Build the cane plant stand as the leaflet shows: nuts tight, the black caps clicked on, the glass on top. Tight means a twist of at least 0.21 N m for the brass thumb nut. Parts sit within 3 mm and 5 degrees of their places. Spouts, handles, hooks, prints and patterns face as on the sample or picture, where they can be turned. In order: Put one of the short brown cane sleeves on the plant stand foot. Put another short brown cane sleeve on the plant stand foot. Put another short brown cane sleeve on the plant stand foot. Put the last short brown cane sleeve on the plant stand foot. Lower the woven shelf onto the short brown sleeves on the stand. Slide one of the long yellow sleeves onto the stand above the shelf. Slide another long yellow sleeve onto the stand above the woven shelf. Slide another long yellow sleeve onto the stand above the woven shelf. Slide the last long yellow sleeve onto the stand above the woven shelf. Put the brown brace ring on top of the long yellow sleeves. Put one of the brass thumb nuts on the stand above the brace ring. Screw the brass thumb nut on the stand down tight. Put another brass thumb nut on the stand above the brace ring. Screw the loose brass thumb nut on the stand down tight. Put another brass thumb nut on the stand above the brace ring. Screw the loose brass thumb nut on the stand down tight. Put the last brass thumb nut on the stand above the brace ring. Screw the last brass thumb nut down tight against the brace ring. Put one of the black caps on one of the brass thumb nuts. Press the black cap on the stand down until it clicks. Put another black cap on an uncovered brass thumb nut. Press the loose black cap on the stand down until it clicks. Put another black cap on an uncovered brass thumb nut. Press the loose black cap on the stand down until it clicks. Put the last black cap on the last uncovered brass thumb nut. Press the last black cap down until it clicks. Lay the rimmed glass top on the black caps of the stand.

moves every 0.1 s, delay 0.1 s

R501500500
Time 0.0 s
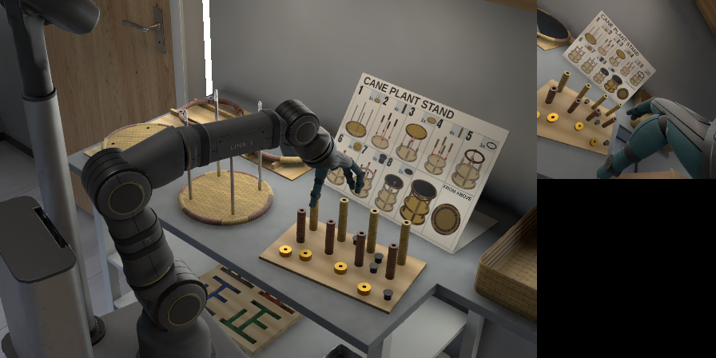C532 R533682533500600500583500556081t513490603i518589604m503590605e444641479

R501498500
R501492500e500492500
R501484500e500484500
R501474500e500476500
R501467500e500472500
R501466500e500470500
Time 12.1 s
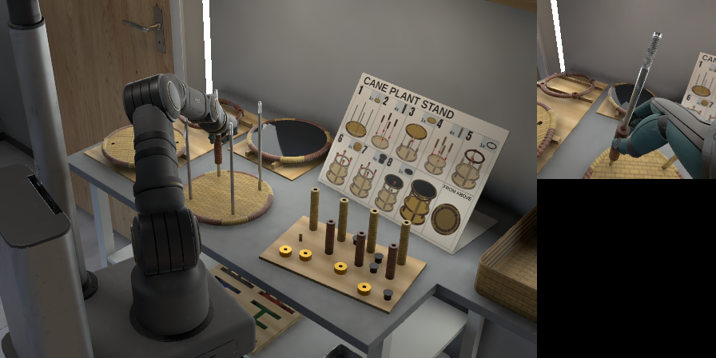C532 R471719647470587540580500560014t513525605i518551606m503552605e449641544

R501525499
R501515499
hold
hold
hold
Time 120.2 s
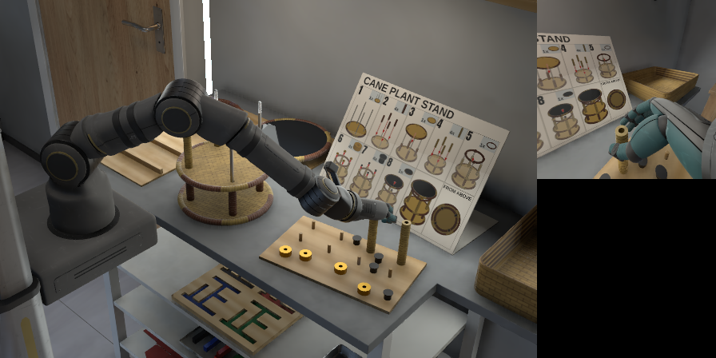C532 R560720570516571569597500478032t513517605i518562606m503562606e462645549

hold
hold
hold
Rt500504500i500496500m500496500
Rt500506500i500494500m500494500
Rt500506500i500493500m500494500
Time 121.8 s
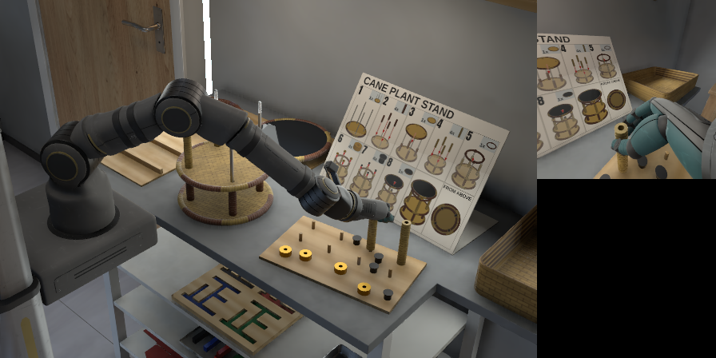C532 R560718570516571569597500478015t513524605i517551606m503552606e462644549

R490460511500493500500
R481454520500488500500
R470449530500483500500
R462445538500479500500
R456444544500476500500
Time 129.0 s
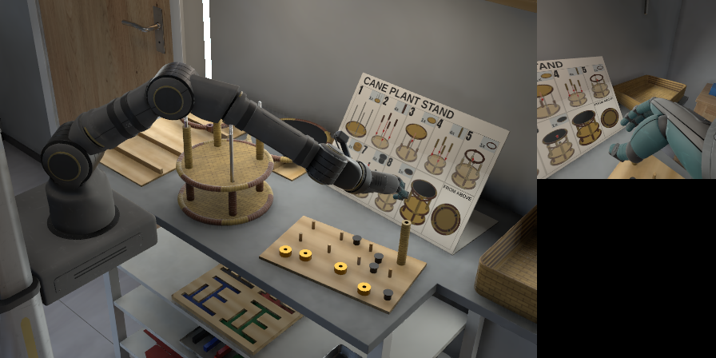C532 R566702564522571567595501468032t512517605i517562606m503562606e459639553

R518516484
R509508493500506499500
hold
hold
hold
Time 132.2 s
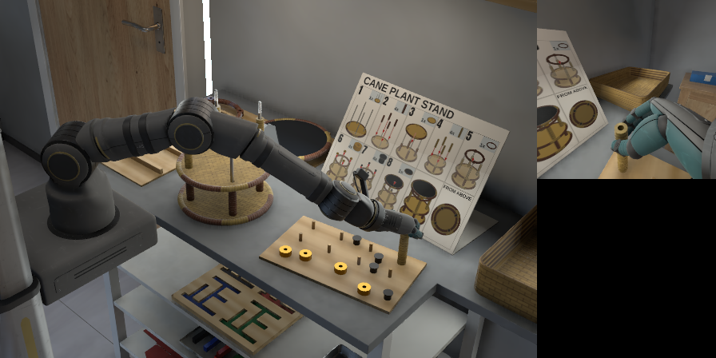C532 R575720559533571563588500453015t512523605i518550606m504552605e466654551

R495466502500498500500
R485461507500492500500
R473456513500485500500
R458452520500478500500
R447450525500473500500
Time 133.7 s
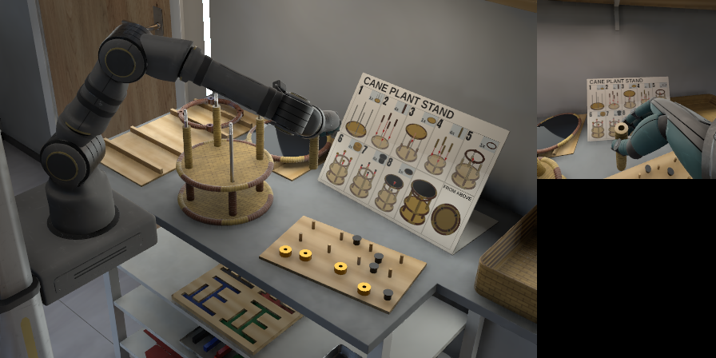C532 R524673584476571566594500534015t513523605i518550606m504552605e437619554

R428459537501466501500
R428461536500467500500
R431468535500468500500
R437475532500471500500
R449484526500477501500
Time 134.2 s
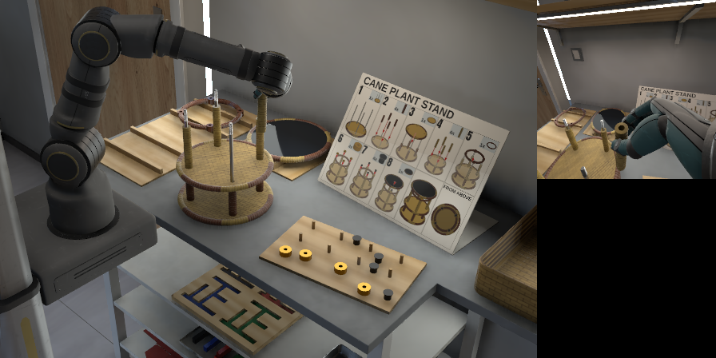C532 R497658597452571551572499569015t513523605i518550606m504552605e425613558

R463490520500483501500
R478495512500489501500
hold
hold
R499499501
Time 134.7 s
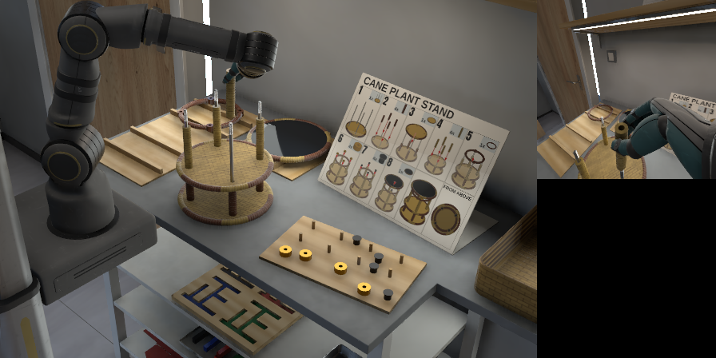C532 R482653604441571539555500583015t513523605i518550606m504552605e420611560

hold
hold
R500504501498500498500
R501509502496500497500
R500513503495500497500
R500514502
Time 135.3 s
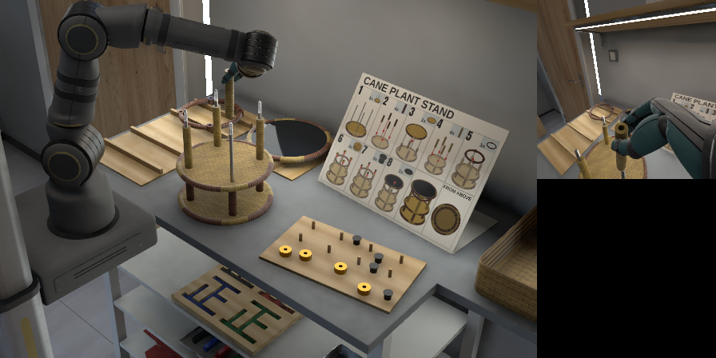C532 R482655604442572537554501584015t513523605i518550606m504552605e419611560

R500515501
R501516501
R501525500
R501536500
R501549500
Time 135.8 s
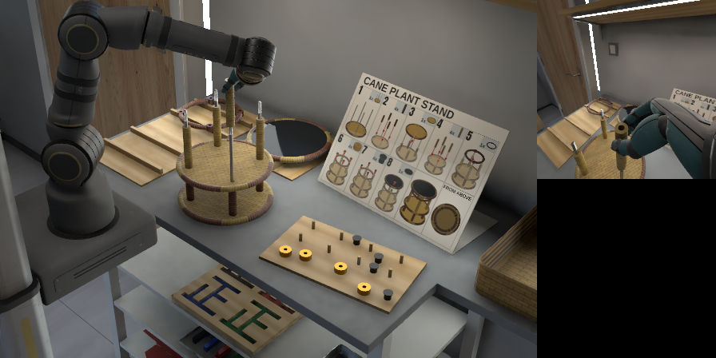C532 R481660604443574535554502584015t513523605i518550606m504552605e420611560

R501559500
R500564500
R500565500
R500558500
R500549500
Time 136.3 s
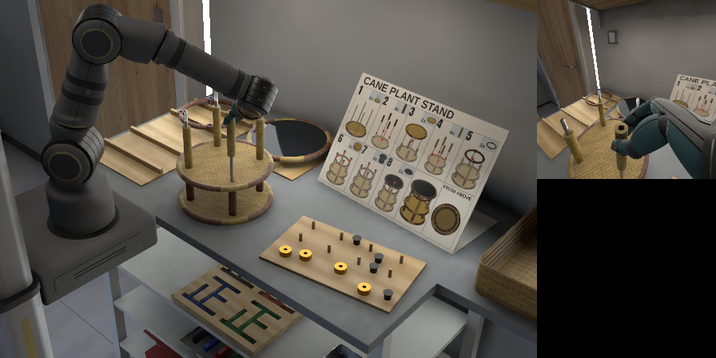C532 R482683604442574535554502584015t513523605i518550606m504552605e428614559

R500537500
R500526500
R500516500
hold
hold
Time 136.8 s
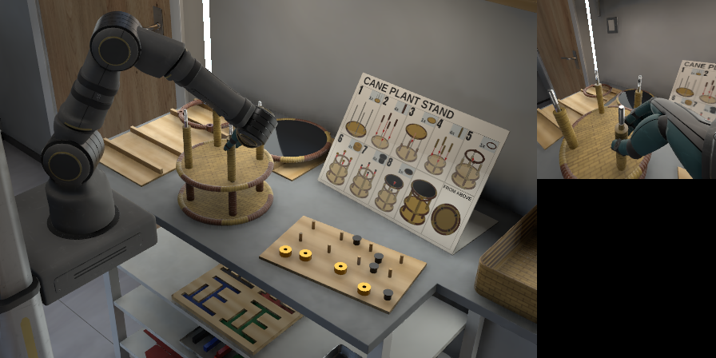C532 R482695604442574535554502584015t513523605i518550606m504552605e433616559

hold
hold
R500499501t500503500i500498500
R500496501t500501500i500499500
R500487501t500499500i500501500m500501500
R500474500t500499500m500502500
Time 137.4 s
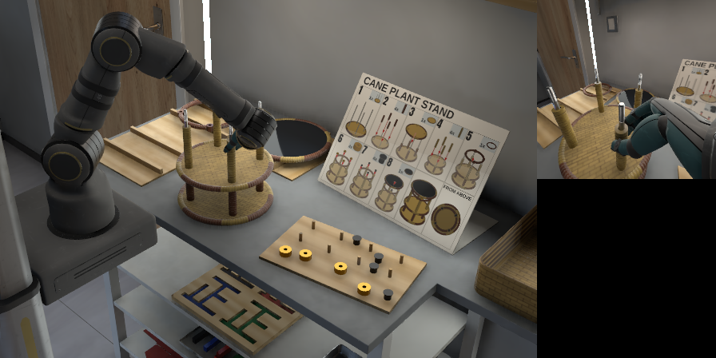C532 R481695604443574535554502584017t512522605i518551606m504552605e433616559

R501458500t500498500i500502500m500503500
R501446500t500497500i500505500m500504500
R500447500t500492500i500511500m500508500
R500456500t501495500m500508500
R500472500500500500500m500505500
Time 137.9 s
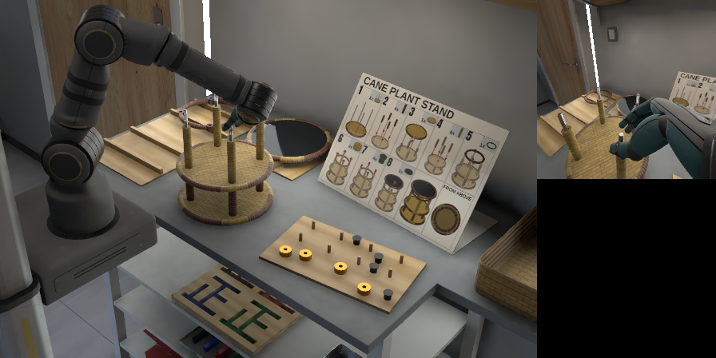C532 R482680604443574535554502584029t512517605i518558606m504559605e427613560

hold
hold
hold
hold
hold
B501503500
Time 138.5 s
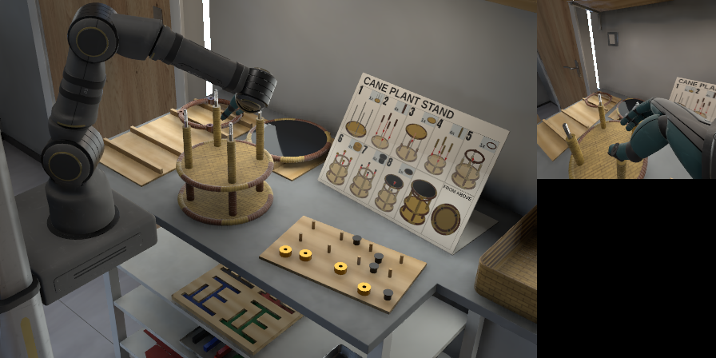C532 R482675604443574535555502584034t513516605i518562606m504562605e424613560

B504511500
B508524501
B512538501
B515549501
B518557501
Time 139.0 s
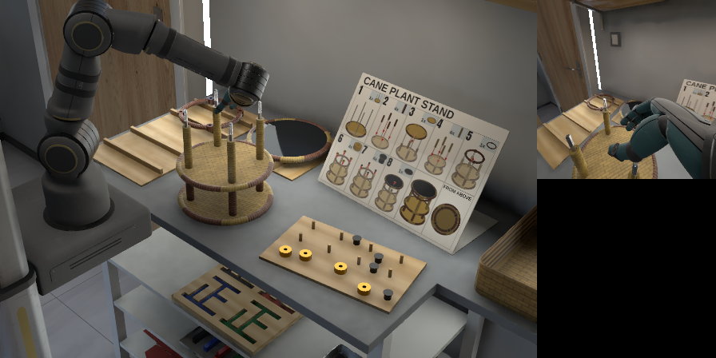C532 R475675617443574535554502584034t513516605i518562606m504562605e417613572

B520562502
B521565502
B520564502
B519560501
B517553501
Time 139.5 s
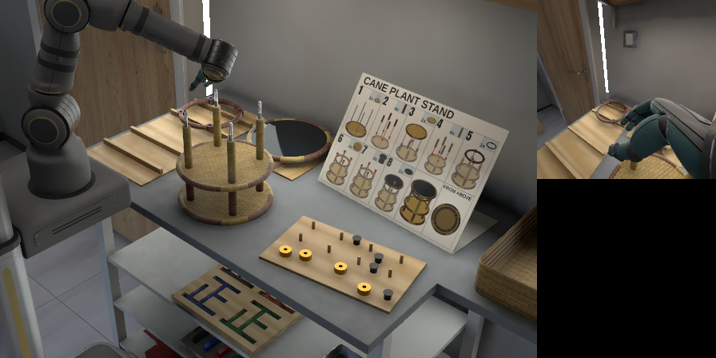C532 R458675647443574535554502584034t513516605i518562606m504562605e401613601

B515544501
B511533501
B506520501
hold
hold
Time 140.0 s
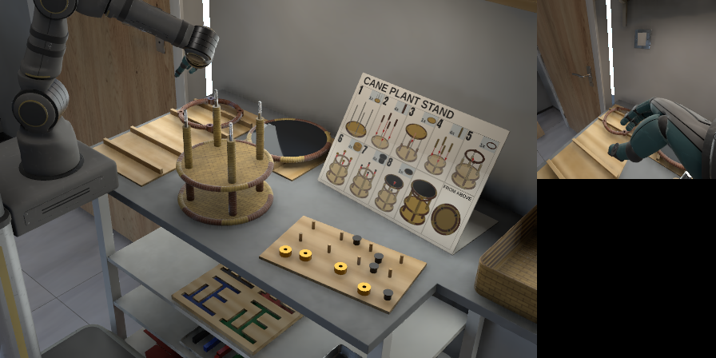C532 R450675661443574534554502584034t513516605i518562606m504562605e394613615

hold
hold
hold
hold
hold
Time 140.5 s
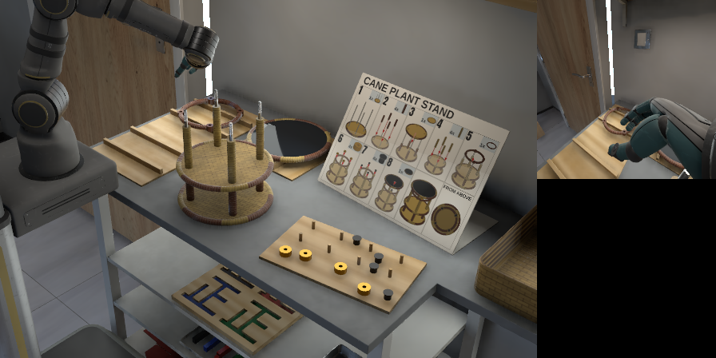C532 R451675660443574535554502584034t513516605i518562606m504562605e393613615

hold
R499502501498500502500
R496506503495500504500
R492511505491500508500
R488517507485500512500
R484524509479500516500
R481529510473501518500
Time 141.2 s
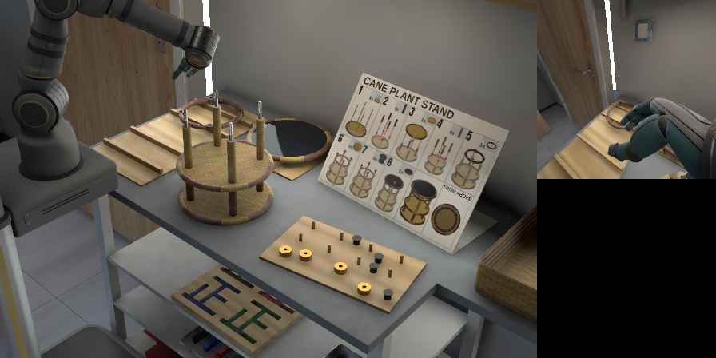C532 R449677661438573529553512584034t513516605i518562606m504562605e394613615

R479534510467503518500
R478537509461505516500
R479540508455506512500
R483541508451508506500e509507526
R488541508449511499500
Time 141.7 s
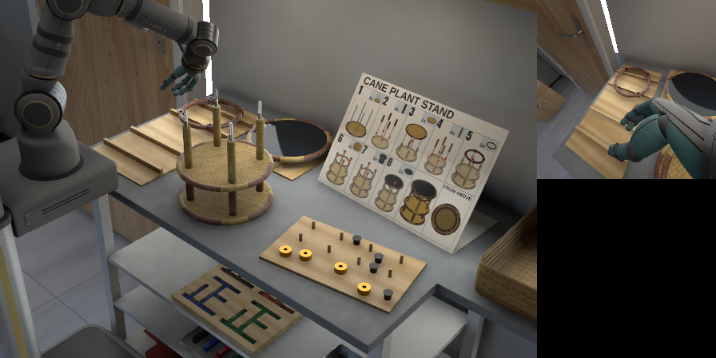C532 R440690663423563503548556567034t513516605i518562606m504562605e398614620

R493540510449513490500
R500537512451513480500
R506533517456513470500
R513529524463512461500
R517522534472510454500
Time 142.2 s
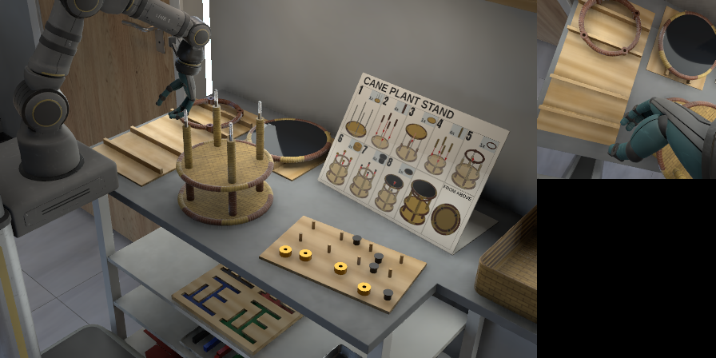C532 R438706667430565471566575508034t513516605i518562606m504562605e400618634

R518516544482507450500e488510536
R517510554492504448500e485510535
R513504564501500449500e483510532
R507499571510497451500e480510531
R499495575516494456500e477510528
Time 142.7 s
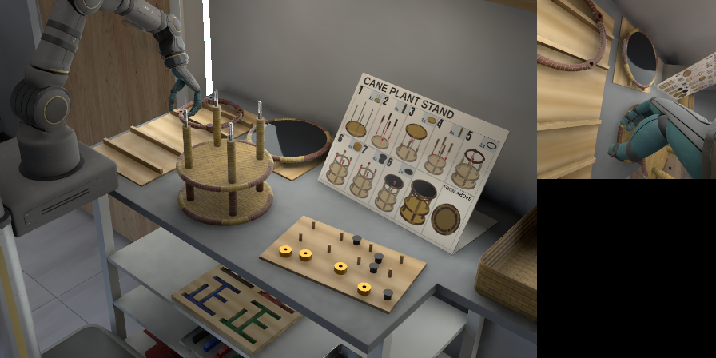C532 R445712681471587459596527490034t513516605i518562606m504562605e396621645

R491492576521492462500e476509525
R484491573523490468500e477509521
R480490567523489474500
R478491558521489480500
R479492547518490485500
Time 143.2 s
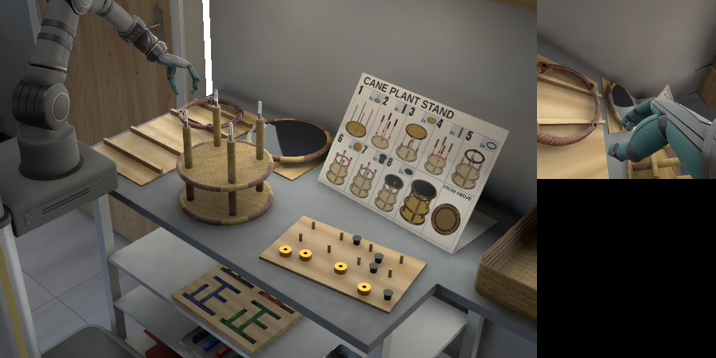C532 R443709712524596484597476500034t513516605i518562606m504562605e386626656

R482494536514492490500
R487496523510495494500
R493497513
hold
R500499501501499499500
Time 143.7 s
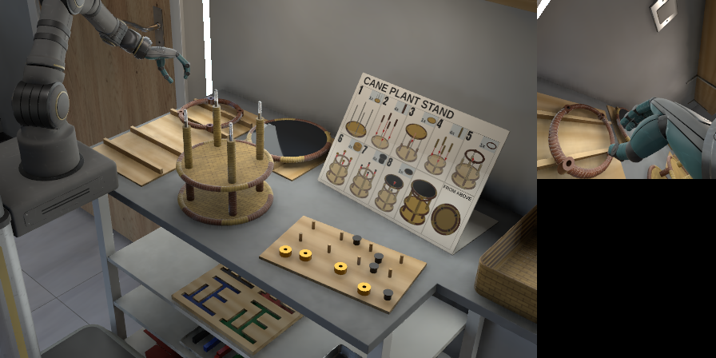C532 R438708724535594500594465503034t513516605i518562606m504562605e383627658

R500500500
hold
hold
R501511499
R501524499
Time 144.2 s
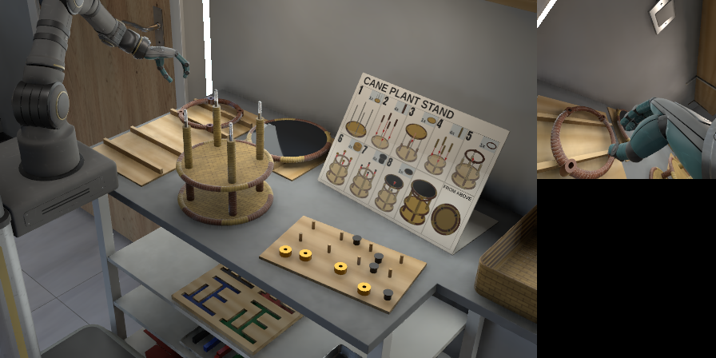C532 R438707725536593502593464504034t513516605i518562606m504562605e383627658

R501541499
R501551500
R501549499
R501540499
R501526499
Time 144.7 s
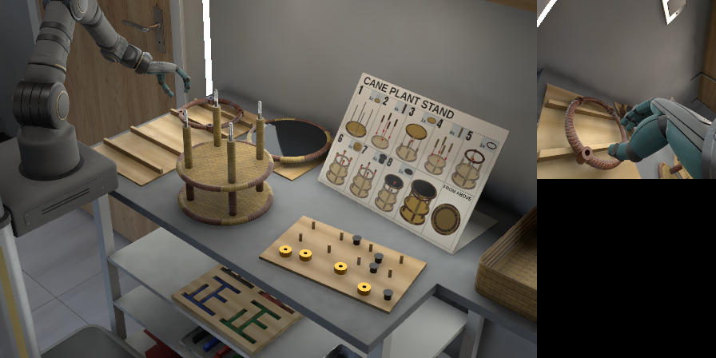C532 R438721725536593501593464504034t513516605i518562606m504562605e383633664

hold
hold
hold
hold
hold
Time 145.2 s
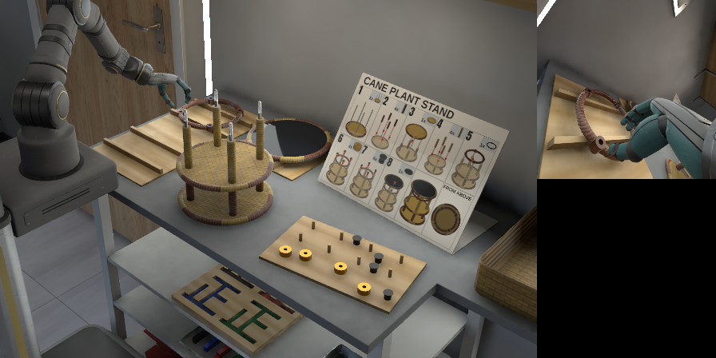C532 R438727724536593501593464504034t513516605i518562606m504562605e383637667

hold
hold
R501499499
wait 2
R501508503
R502517507
R502523508500500501500
R502525507
R501523504
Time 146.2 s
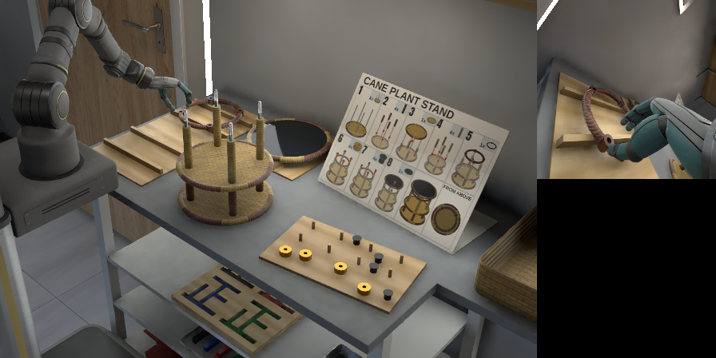C532 R438732726536593501593464504034t513516605i518562606m504562605e384640669

R501520501
R500514500
hold
hold
R501501499
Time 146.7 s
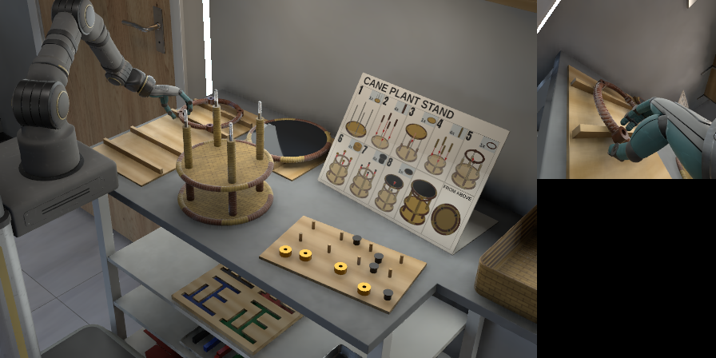C532 R438738727535594501593465504034t513516605i518562606m504562605e384645672

hold
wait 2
Rt500506500i500495500m500497500
Rt500508500i500493500m500495500
Rt500508500i500493500m500495500
Rt500507500i500493500m500495500
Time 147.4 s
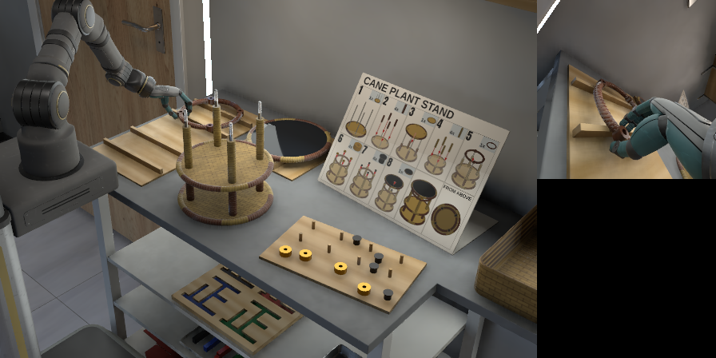C532 R438738727535594501593465504022t513522605i518556606m504558605e384645672

Rt500500499i500493500m500495500
Ri500498499m500495500
Rm500495500
Rm500495500
Rt500501500i500497500m500499500
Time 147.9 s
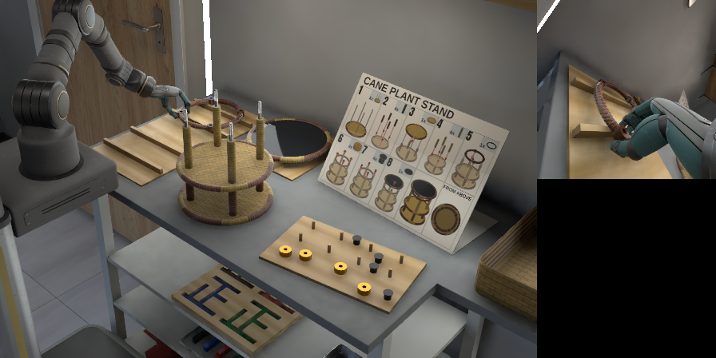C532 R438738727535594501593465504019t513522604i518554605m504552606e384645672

Rt500506499i499494499m500499499
Rt501510498i499492498m500497498
Rt501512497i499491497m500496498
R500498499
R500489499t501509498i500492498
R500479499
R501469499500501500500
R501462499500503500500i499492497m500496498
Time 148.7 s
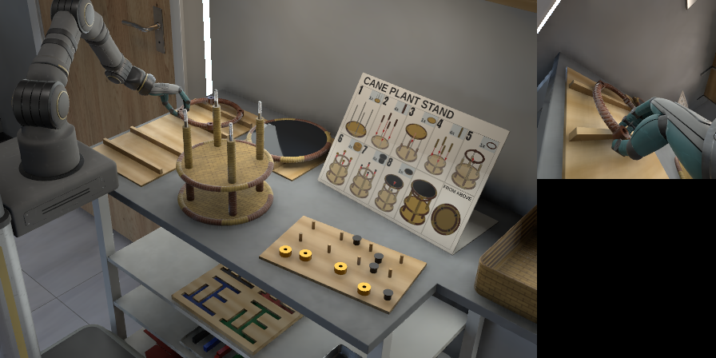C532 R438735727535594501594465504016t512524604i518553606m504552605e384644671

R502453498500508500500t502511497i499490497m500495498
R502444497500513499500t502513496i499490496
R504436493500518499500i499489496
R505432489500521500500
R508431483500522500500t501512497e505481483
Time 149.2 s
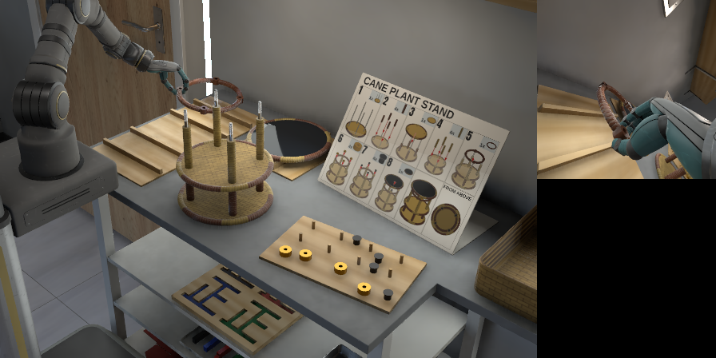C532 R439714725535593496593464489015t513524604i517553606m503551605e384634665

R510432478500523500500
R513435472500523500500
R515437466499524500500
R517442460499524500500
R519446455499524500500
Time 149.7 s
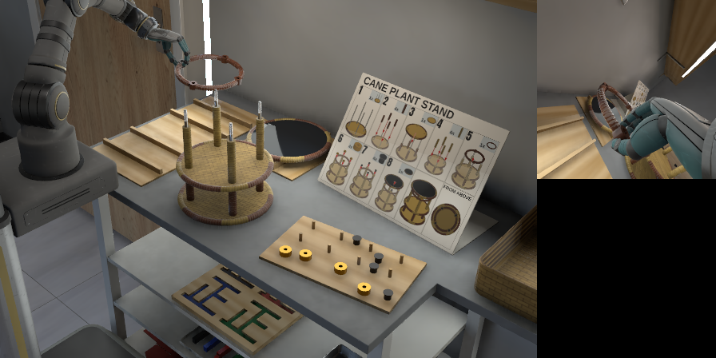C532 R443692716533594487587465465015t513524604i517553606m503551605e385628659

R521451451500523499500
R523456447500523499500
R525461443499523499500
R526466440499523500500
R527472438499524500500
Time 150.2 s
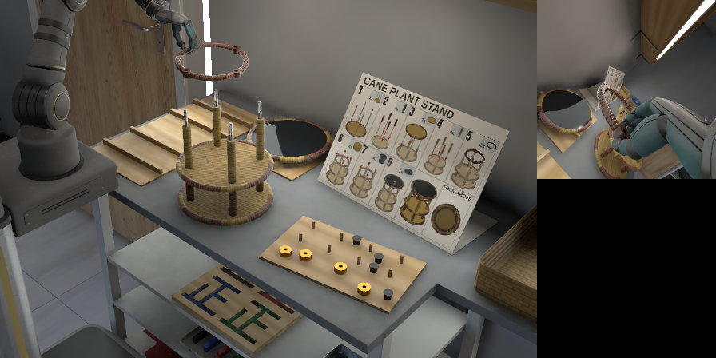C532 R451675697528594478572465440015t513524604i517553606m503551605e387622652

R527476437500524500500
R528481436500524500500t500513497m500497499
R528485434499523500500
R529491433499523500500
R529497433499523500500
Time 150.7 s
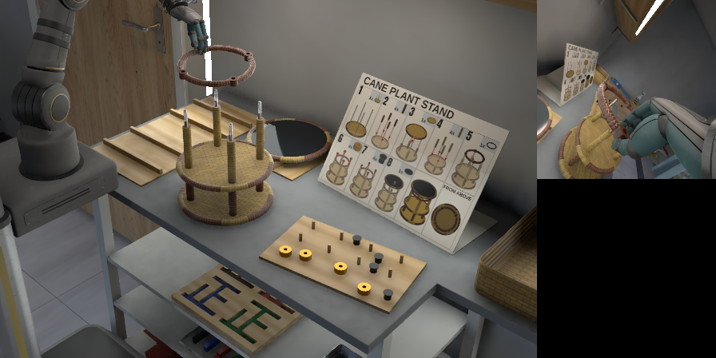C532 R460667673519594471551465421015t513524604i517553606m503551605e390619644

R528504436499523500500
R526510441499522500500
R520513452500518500500
R515513464500514500500
R509508478
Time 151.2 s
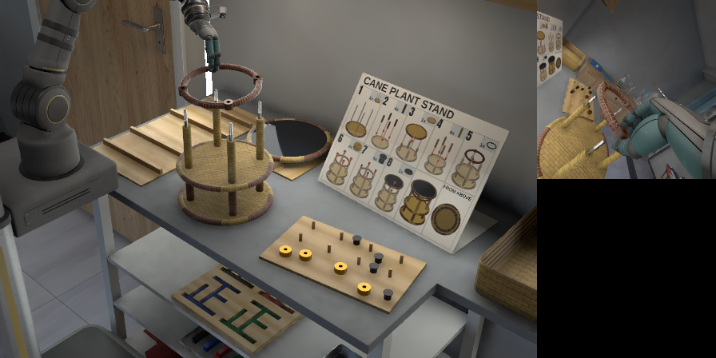C532 R470669650509594466526465410015t512524604i517553606m503551605e395619641

R505504489
hold
hold
R501500500499500499500
hold
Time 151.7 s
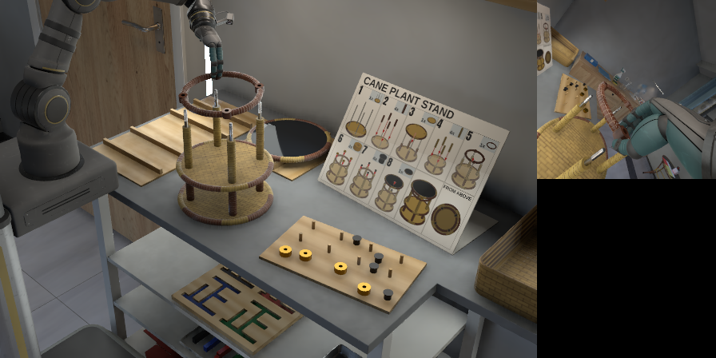C532 R471671647508594466522465409015t512524604i517553606m503551605e396619641

R500500500
hold
hold
R499505500497498502500
R499510501495496504500
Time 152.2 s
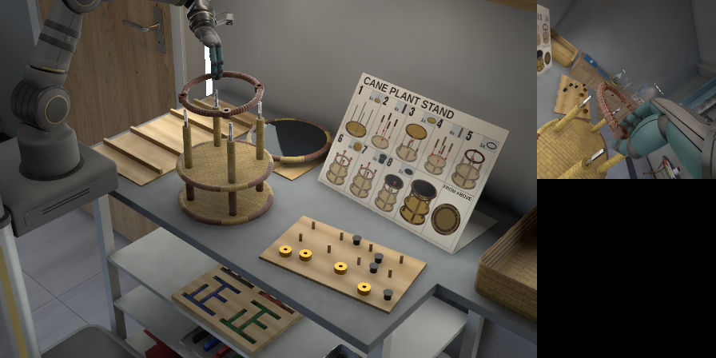C532 R471671647509593465523464409015t512524604i517553606m503551605e396619641

R498514501493494505500
R498515501493494504500
hold
hold
hold
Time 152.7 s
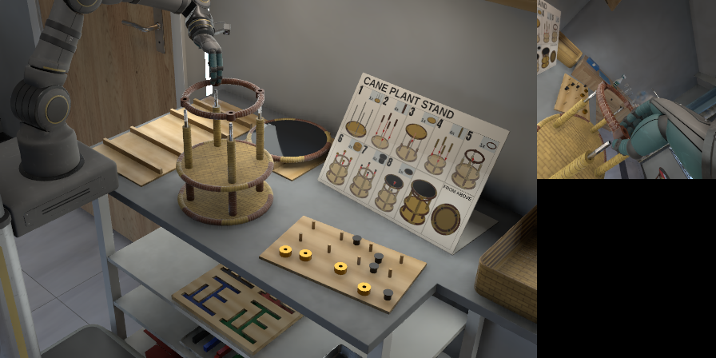C532 R470675647507591460530459414015t512524604i517553606m503551606e397620643

hold
R500500500
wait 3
R501503501499501501500
R501507501
R502510501
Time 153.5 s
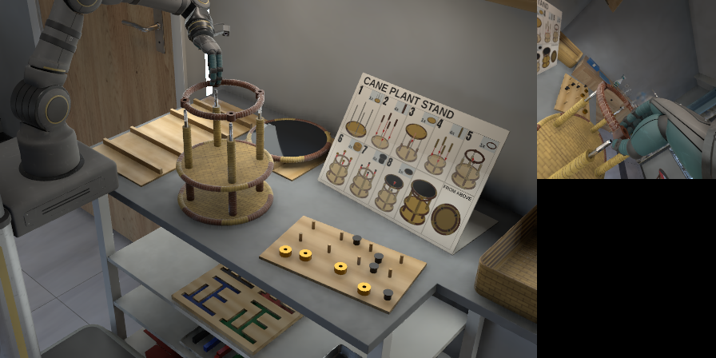C532 R470676647507591459530459414015t512524604i517553606m503551606e397620643

R501510500
R501509500
R500509500t500512496i500488495m500498499
R500509500
R500509500
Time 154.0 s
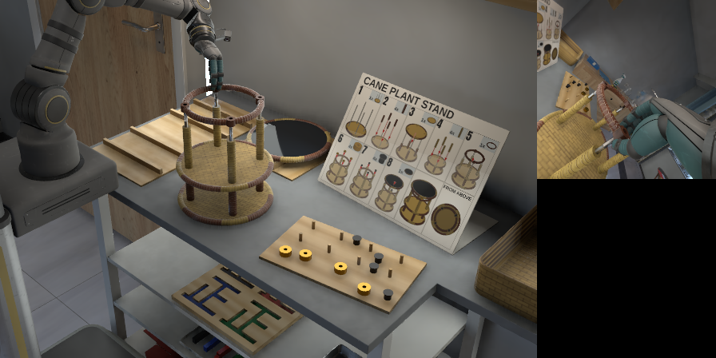C532 R470679647506591459530459414015t512524604i517553606m503551606e398622644

hold
hold
R501501500
hold
hold
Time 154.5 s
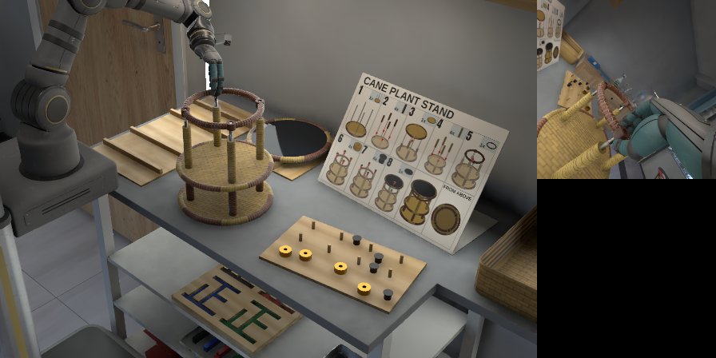C532 R470682647506591459530459414015t512524604i518552605m503551605e398622645

hold
R501507499
R501514499499501500500
R501519499498501500500
R501519499
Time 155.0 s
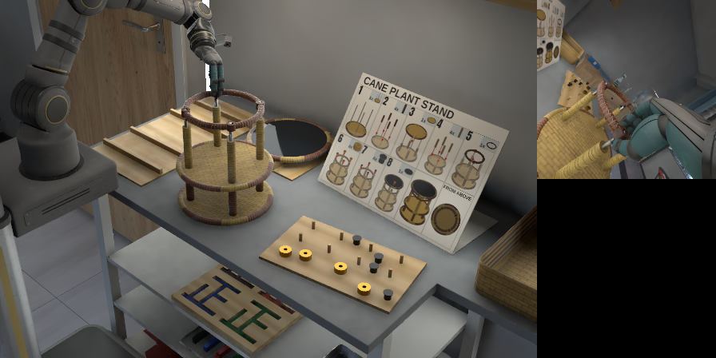C532 R471684647505591458529459414015t512524604i518552605m503551605e399623646

R500516500
R500512500
R500508500
Rt502513497
hold
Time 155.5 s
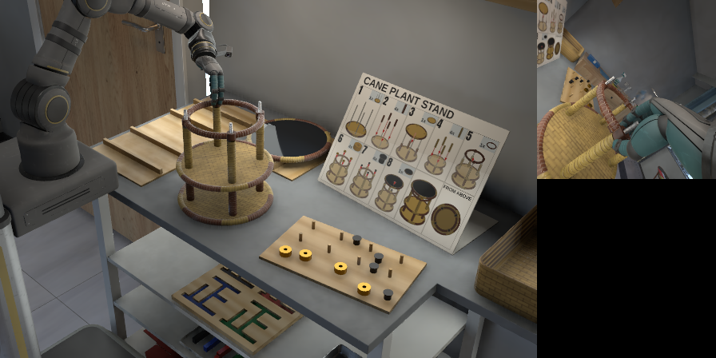C532 R470690647505590457529458414015t512524604i518552605m503551605e400625648

hold
hold
hold
hold
Rt501508498i499492498m500499500
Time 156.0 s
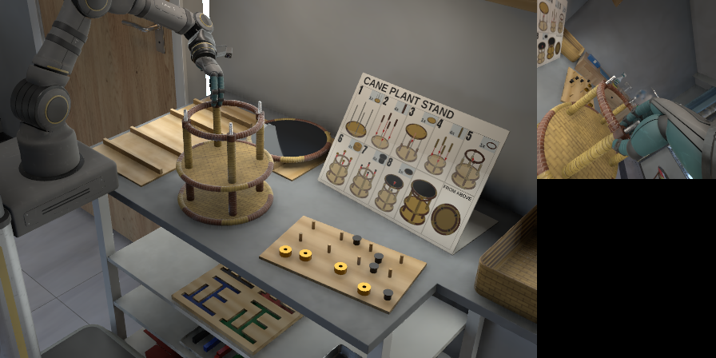C532 R470690647505590457529458414015t512524604i518552605m503551605e400625648

R501497499t500502500i500498500
R501488499500500500500t500499500i500501500m500501500
R501477499t500498500m500501500
R500466500t500498500i500502500m500502500
R501458498500499500500t500498500i500502500m500503500
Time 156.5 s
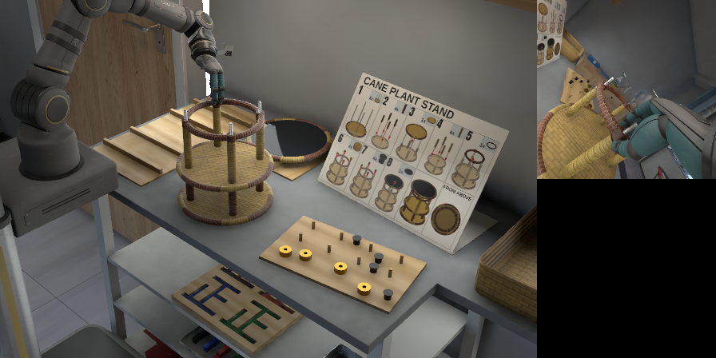C532 R471686647505590457529458414020t512521604i518554606m503553606e399623646

R504455491501495500500t500494500i500507500m500509500
R510455480503489501500t501490500i500511500m500513500
R519459462505480502500t501493500
R528465445506472502500
R535477430507467503500
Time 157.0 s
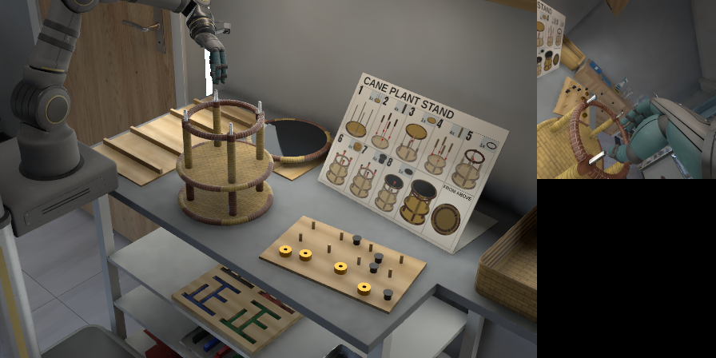C532 R473672643508591460536460416038t512513605i518564606m503565606e395618639

R539490421507464503500t500499500
R540504418508463504500
R541514418508463505500
R539523421507464506500
R538528425506465506500
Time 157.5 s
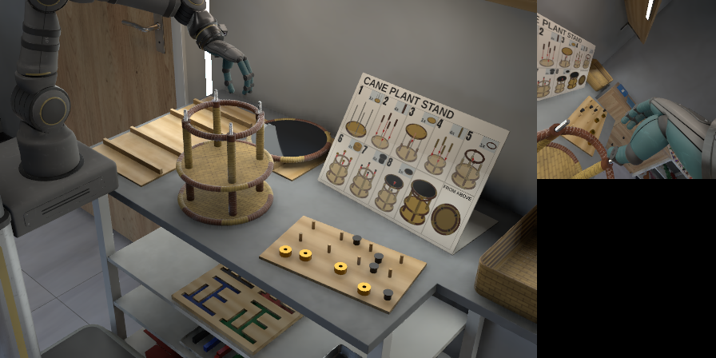C532 R489669612518596478575472440042t513512604i518566606m503567606e385611619

R535530432505468504500
R532530440504471503500e533508486
R530530445503474502500
R528535448502475503500
R527542449503474504500
